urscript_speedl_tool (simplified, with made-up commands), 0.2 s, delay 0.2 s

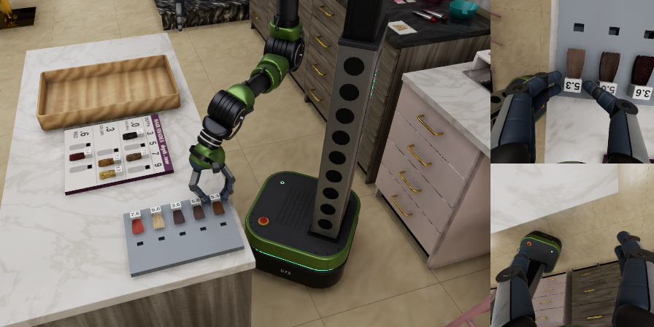R -277 747 1749, -2 100 0, -10 0 99, 126, tips 0 -75 146, 12 74 147, -12 74 147. L -82 811 784, 14 95 -26, -95 5 -30, 32, tips 0 25 145, 12 -24 147, -12 -24 147. Base. Camera 845, 0 67 75, 100 0 0

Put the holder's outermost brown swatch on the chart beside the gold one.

right: speedl(in_tool([0.000, 0.000, 0.000, 0.00, 0.00, 0.00]), a=5)
right: rq_move(0)
right: set_thumb([0.000, 0.000, 0.000])
right: set_index([0.000, 0.000, 0.000])
right: set_middle([0.000, 0.000, 0.000])
left: speedl(in_tool([0.000, 0.000, 0.000, 0.00, 0.00, 0.00]), a=5)
left: rq_move(208)
left: set_thumb([0.000, -0.022, 0.000])
left: set_index([0.000, 0.023, 0.000])
left: set_middle([0.000, 0.025, -0.004])
set_base([0.000, 0.000, 0.00])
